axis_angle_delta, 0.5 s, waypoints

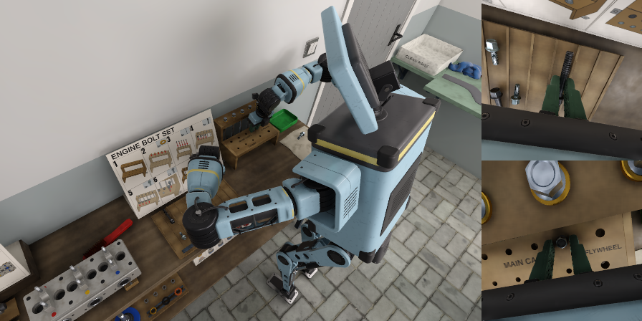R 496 -19 112, 28 -1 -96, -11 -99 -2, 24. L 414 324 44, -1 -2 -100, -10 -100 2, 9. Base. Camera -86 753 1002, 42 -50 -76, -71 -70 7

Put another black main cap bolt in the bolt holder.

right position: -1.5 1.9 3.7; rotation: 0.80 -0.51 -0.31 5.5; gripper: 3.2
left position: 0.2 -5.6 6.6; rotation: -0.42 0.48 0.77 29.8; gripper: 0.0
base: 0.0 0.0 0.0
